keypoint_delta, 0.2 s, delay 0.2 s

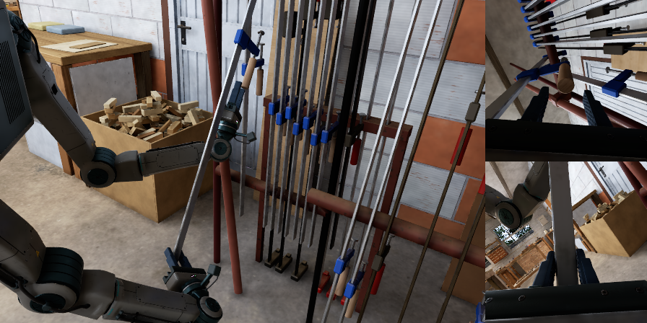R -169 704 782, -49 -15 86, 69 54 48, 29. L 1 325 1130, 27 -79 56, 18 61 78, 50. Camera 1406, 2 46 89, 100 -3 0

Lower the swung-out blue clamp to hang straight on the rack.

R500500500520516514481485486 L436482515545520490493511529
